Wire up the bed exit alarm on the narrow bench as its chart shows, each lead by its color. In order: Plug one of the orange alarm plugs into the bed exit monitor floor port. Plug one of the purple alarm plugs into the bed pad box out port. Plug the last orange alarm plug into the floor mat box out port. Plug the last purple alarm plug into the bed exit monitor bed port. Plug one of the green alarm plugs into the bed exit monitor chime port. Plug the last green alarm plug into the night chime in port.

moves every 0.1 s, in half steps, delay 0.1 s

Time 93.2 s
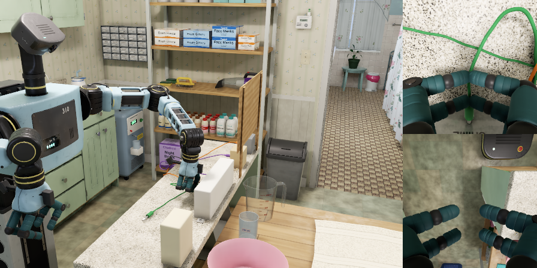C519 R407624432500600500533500595022t519480609i519519609m481519609r481481609e334583413 L488664562492600503532500595000t519505609i519494609m481493608r481506608e454589624

L530498490t500487487i500519480m500518481r500482481
Lt500486486i500521478m500520479r500481479
L508498497
L500498500
L495498502
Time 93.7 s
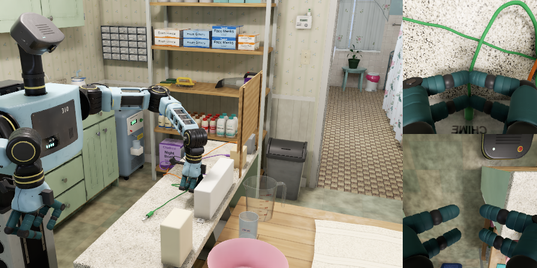C519 R406624432500600500533500595022t519480609i519519609m481519609r481481609e335583413 L490664561493600503532500595000t519505609i519494609m481493609r481506608e455590622

hold
hold
hold
hold
hold
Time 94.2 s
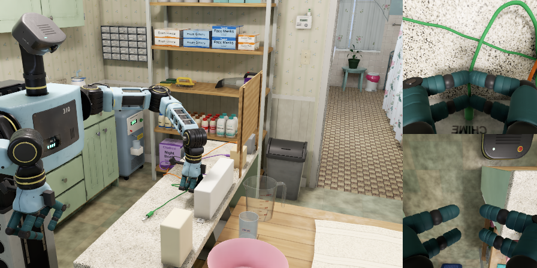C519 R407624432500600500533500595022t519480609i519519609m481519609r481481609e334583413 L490664561493600502532500595000t519505609i519494609m481494608r481506608e455589623

Li500520479r500481480
L496498500t500492491i500514485m500513486r500487486
Lt500504498i500500496m500500496r500501496
Lt500513500i500488500m500489500r500512500
Lt500514501i500486501m500486501r500514501
Lt500512502i500487502r500513503
Lt500505501i500494501m500493501r500506501
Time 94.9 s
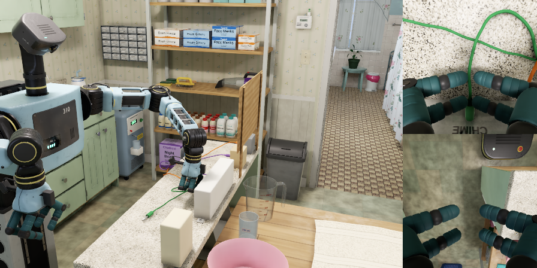C519 R407624432500600500533500595022t519480609i519519609m481519609r481481609e334584413 L490664561493600502532500595012t519515608i519487608m481487608r481514608e455589623

Lt500501500m500498500
L497496501500502500500
L491474501500506500500
L484452498499516497500
L473442492499536497500
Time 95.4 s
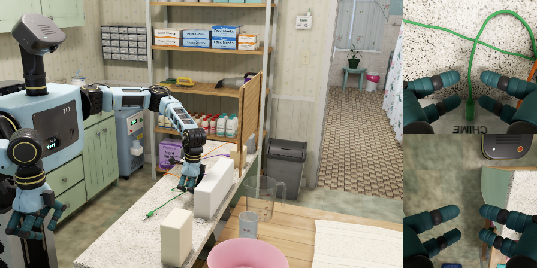C519 R407624432500600500533500595022t519480609i519519609m481519609r481481609e334584413 L489663561493600503533500594023t519520609i519481609m481481609r481519609e455589623

L463446484498560495500
L456460476498576495500
L455474472495586496500
L454486469495588496500e505488493
L456494470495590496500
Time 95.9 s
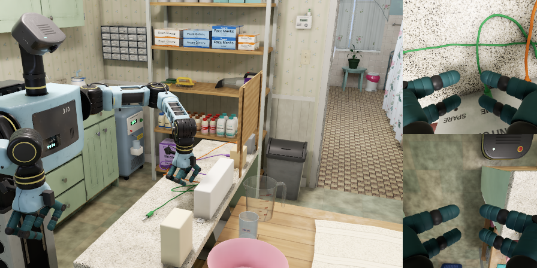C519 R407624432500600500533500595022t519480609i519519609m481519609r481481609e334583413 L483653558497600503566500575023t519520609i519481609m481481609r481519609e454586625

L456500470494590498500
L456506470494590498500
L455510467494590500500
L453516467492590499500
L452522464491590501500
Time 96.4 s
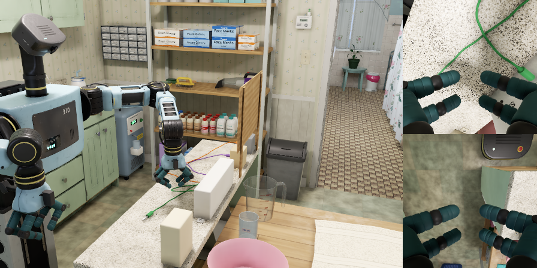C519 R407624432500600500533500595022t519480609i519519609m481519609r481481609e334584413 L474654551500600500598500522023t519520609i519481609m481481609r481519609e454585624

L448532463491588501500
L446550462493580502500
L446564462495566502500
L454564469496544500500
L467554479497524501500e509516476
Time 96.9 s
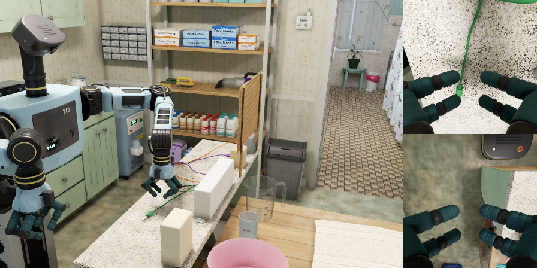C519 R407624432500600500533500595022t519480609i519519609m481519609r481481609e334584413 L465661543498600495593500464023t519520609i519481609m481481609r481519609e456589620

L481534488e505508487
hold
L496506500
hold
hold
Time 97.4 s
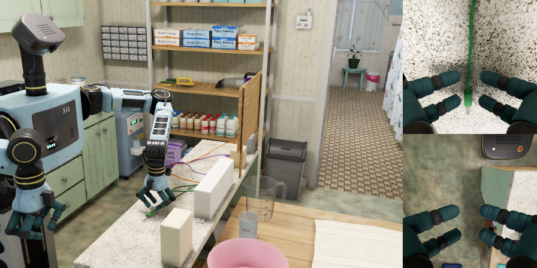C519 R407624432500600500533500595022t519480609i519519609m481519609r481481609e334583413 L460669540497600495589500454023t519520609i519481609m481481609r481519609e458592616

hold
L499512504500502500500
L498524506500504500500
L498530506
L496528505498504499500
L497518503
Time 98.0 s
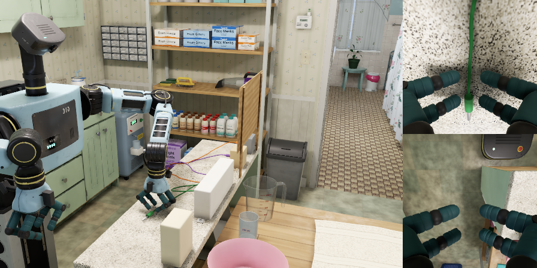C519 R407624432500600500533500595022t519480609i519519609m481519609r481481609e334583413 L460672541497600495588500453023t519520609i519481609m481481609r481519609e458593616

hold
hold
L499506502t500496501i500504501m500505500r500495500
L499506502500500500500
Lt500496501i500504501
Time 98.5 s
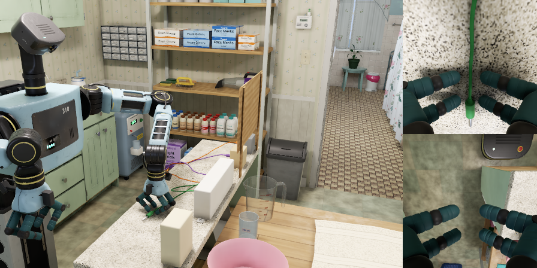C519 R407624432500600500533500595022t519480609i519519609m481519609r481481609e334583413 L460673541498600494588500452021t519519608i519482608m481481609r481519609e457594616

Lt500496501i500504501m500505500r500495500
Lt500496501i500504501m500505500r500495500
Lt500496501i500504501
Lt500496501i500504501m500505500r500495500
Lt500496501i500504501m500505500r500495500
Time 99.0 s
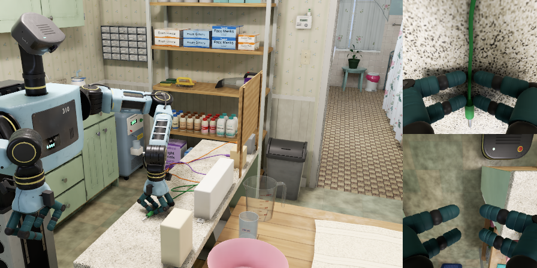C519 R407624432500600500533500595022t519480609i519519609m481519609r481481609e334583413 L460673541498600495588499452007t519511608i519488608m481489609r481511609e457594616

Lt500496501i500504501r500495500
Lt500496501i500504501m500499500r500501500
Lt500496501i500504501
Lt500496501i500504501
Lt500498498i500503498m500505497r500495497
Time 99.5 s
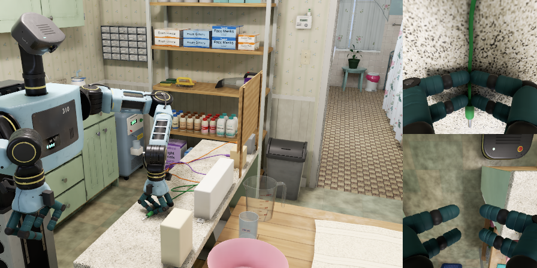C519 R407624432500600500533500595022t519480609i519519609m481519609r481481609e334583413 L460673541498600495588499452000t518507609i519492609m481490609r481510609e457594616

Lt500493493i500512490m500514490r500486490
Lt500489489i500517484m500519484r500481484
Lt500491492i500514488m500514488r500486488
L497502503t500493495i500511492m500511492r500490493
L497494503t500494496i500509494m500508494r500492495
